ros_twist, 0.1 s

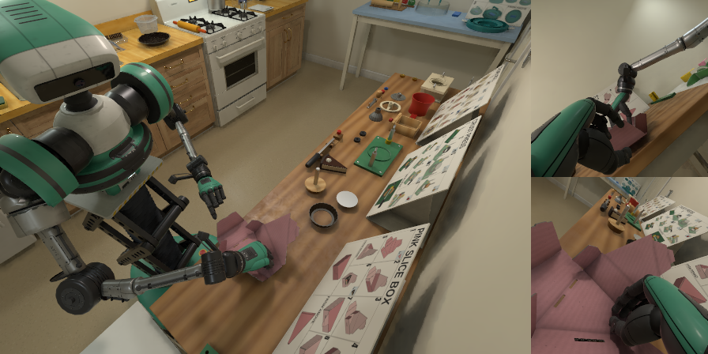R 535 -69 896, 3 15 -99, 52 84 14, 5, tips 17 40 123, 21 59 125, 4 60 125, -12 60 122, -28 62 109. L 348 20 932, 58 -51 -64, -49 42 -77, 16, tips 15 -29 124, 21 -76 125, 6 -44 74, -10 -40 66, -22 -39 59. Base. Camera 711 -394 1658, -27 64 -72, 93 36 -2

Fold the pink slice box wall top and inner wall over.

right_twist: {linear: {x: -0.001, y: -0.080, z: 0.002}, angular: {x: 0.00, y: 0.00, z: 0.00}}
right_gripper: {position: 0.014}
right_thumb: {thumb_x: -0.002, thumb_y: -0.008, thumb_z: 0.010}
right_index: {index_x: 0.000, index_y: 0.000, index_z: 0.000}
right_middle: {middle_x: 0.000, middle_y: 0.000, middle_z: 0.000}
right_ring: {ring_x: 0.000, ring_y: 0.000, ring_z: 0.000}
right_little: {little_x: 0.000, little_y: 0.000, little_z: 0.000}
left_twist: {linear: {x: 0.005, y: -0.065, z: -0.009}, angular: {x: 0.00, y: 0.00, z: 0.00}}
left_gripper: {position: 0.016}
left_thumb: {thumb_x: 0.000, thumb_y: 0.000, thumb_z: 0.000}
left_index: {index_x: 0.000, index_y: 0.000, index_z: 0.000}
left_middle: {middle_x: 0.000, middle_y: 0.000, middle_z: 0.000}
left_ring: {ring_x: 0.000, ring_y: 0.000, ring_z: 0.000}
left_little: {little_x: 0.000, little_y: 0.000, little_z: 0.000}
cmd_vel: {linear: {x: 0.000, y: 0.000}, angular: {z: 0.00}}
